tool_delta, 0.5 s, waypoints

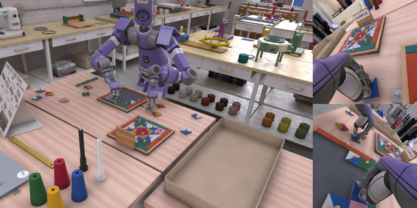R -216 744 1485, -3 100 -2, 69 1 -72, 5, tips 15 36 125, 24 54 125, 7 57 125, -10 41 65. L 10 752 1410, 0 100 0, -5 0 100, 6, tips 15 -35 124, 24 -55 126, 6 -56 125, -10 -40 65. Base. Camera 777, 3 46 89, 100 -7 0

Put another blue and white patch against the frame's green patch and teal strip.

R500500500500500501501t500499500i500501500m500501500r500500501 L500500470500500500498t500499500i499500500m500500500r500500500 B500500500
